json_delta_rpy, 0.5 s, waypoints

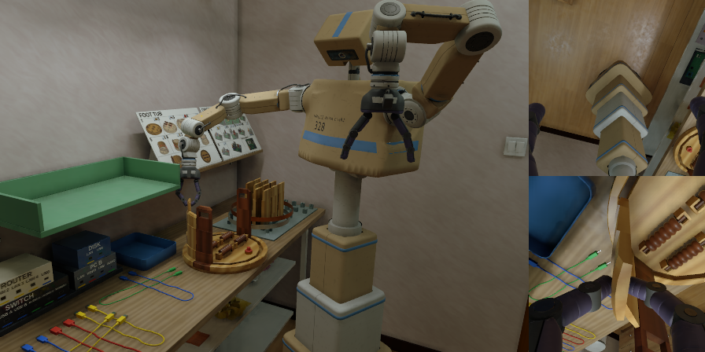R 458 -428 236, 13 22 -97, -93 36 -4, 7, tips 0 -10 145, 0 14 146. L 335 401 561, 0 0 -100, 77 -64 0, 126, tips 0 75 146, 0 -74 147. Base. Camera 1030 982 716, -54 -81 -24, -84 55 2

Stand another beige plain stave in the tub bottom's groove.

{"right": {"position": {"x": -0.1, "y": -1.8, "z": -0.8}, "rotation": {"roll": 0.0, "pitch": 0.0, "yaw": -0.1}, "grip": 0.00, "thumb": {"thumb_x": 0.0, "thumb_y": 29.5, "thumb_z": -19.0}, "index": {"index_x": 0.0, "index_y": -42.7, "index_z": -30.4}}, "left": {"position": {"x": 0.8, "y": -0.1, "z": -0.3}}}
